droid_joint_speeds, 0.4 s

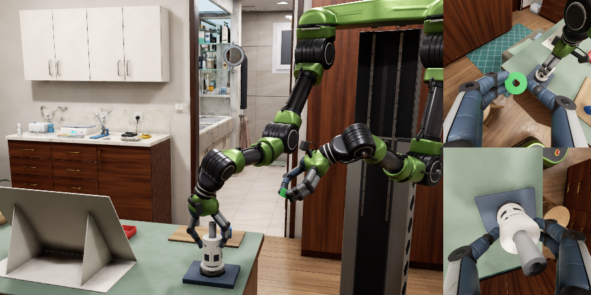R joints 1 34 57 -26 -81 -111, 670 -253 909, -9 20 -98, -36 91 22, 50, tips 0 -34 145, 12 33 146, -12 33 146. L joints -18 7 110 48 -76 67, 595 -50 1081, 70 -35 -62, -45 -89 0, 24, tips 0 21 145, 12 -20 146, -12 -20 146. Torso joints 728. Base. Camera 1543 442 1399, -78 -59 -18, -60 80 1

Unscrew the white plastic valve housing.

[0.05, -0.05, 0.09, 0.64, 0.40, -1.66, 0.72, 0.000, 0.000, 0.000, 0.000, 0.000, 0.000, 0.000, 0.000, 0.000, 0.00, 0.00, 0.00, 0.00, 0.00, 0.00, 0.93, 0.000, 0.000, 0.000, 0.000, 0.000, 0.000, 0.000, 0.000, 0.000, 0.000, 0.000, 0.000, 0.000]
